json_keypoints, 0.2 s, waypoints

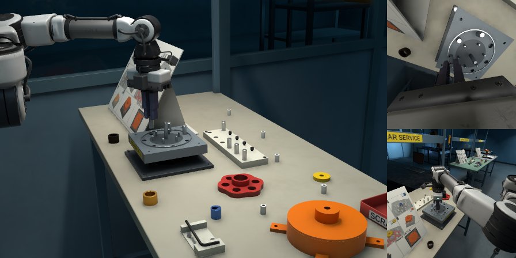R 610 178 121, 0 0 -100, 57 -82 0, 11. Base. Camera 266 -966 490, 36 87 -33, 92 -39 -3
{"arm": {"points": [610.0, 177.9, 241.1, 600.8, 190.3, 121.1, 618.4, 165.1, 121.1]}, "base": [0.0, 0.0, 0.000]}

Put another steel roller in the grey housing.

{"arm": {"points": [608.1, 178.1, 232.4, 600.4, 189.0, 112.4, 615.7, 167.2, 112.4]}, "base": [-0.2, -0.1, 0.000]}
